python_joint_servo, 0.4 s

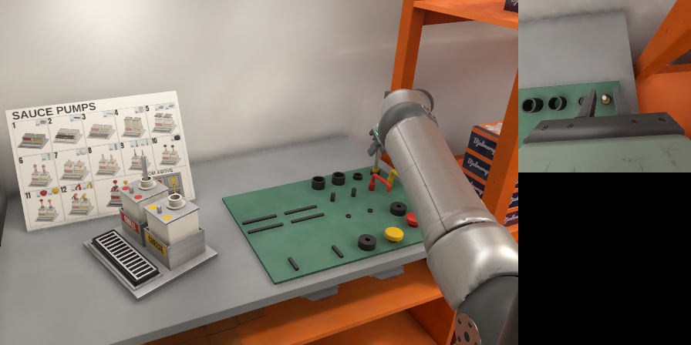R joints 15 75 -48 45 80 54 117, 779 -366 887, 57 0 -82, 0 -100 0, 30. Torso joints 519. Camera -176 382 1458, 81 -32 -48, -37 -93 -1
arm.servo_j([0.256, 1.307, -0.841, 0.789, 1.404, 0.937, 2.049])
arm.gripper.move(0.030)
torso.move(0.519)

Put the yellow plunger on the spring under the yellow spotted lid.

arm.servo_j([0.257, 1.309, -0.839, 0.789, 1.403, 0.935, 2.048])
arm.gripper.move(0.000)
